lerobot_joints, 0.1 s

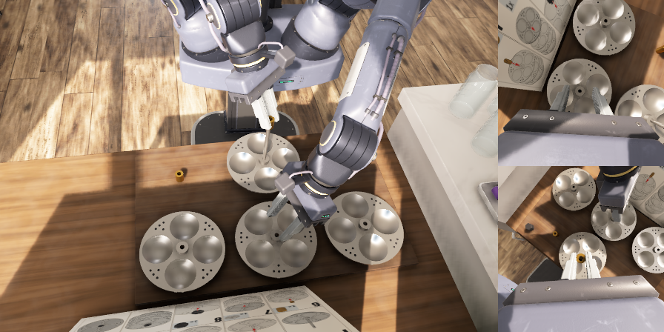R joints -38 21 -18 107 -2 37 153, 463 -42 185, 29 31 -90, 73 -69 0, 16. L joints -14 62 6 55 -6 55 128, 644 -35 90, 14 -39 -91, -94 -33 0, 44. Torso joints 468. Base. Camera 959 -162 754, -56 10 -82, 10 99 6
{"right_j1.pos": -37.8, "right_j2.pos": 21.0, "right_j3.pos": -18.2, "right_j4.pos": 107.2, "right_j5.pos": -1.5, "right_j6.pos": 37.1, "right_j7.pos": 153.2, "right_grip.pos": 15, "left_j1.pos": -14.0, "left_j2.pos": 61.7, "left_j3.pos": 6.3, "left_j4.pos": 55.3, "left_j5.pos": -6.0, "left_j6.pos": 54.7, "left_j7.pos": 127.5, "left_grip.pos": 40, "t1.pos": 467.8, "forward.pos": 0.0, "left.pos": 0.0, "turn_left.pos": 0.0}

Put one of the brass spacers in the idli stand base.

{"right_j1.pos": -37.4, "right_j2.pos": 21.4, "right_j3.pos": -18.1, "right_j4.pos": 107.7, "right_j5.pos": -1.3, "right_j6.pos": 36.2, "right_j7.pos": 152.8, "right_grip.pos": 9, "left_j1.pos": -14.0, "left_j2.pos": 61.8, "left_j3.pos": 6.3, "left_j4.pos": 55.2, "left_j5.pos": -6.0, "left_j6.pos": 54.7, "left_j7.pos": 127.5, "left_grip.pos": 40, "t1.pos": 467.8, "forward.pos": 0.0, "left.pos": 0.1, "turn_left.pos": 0.0}
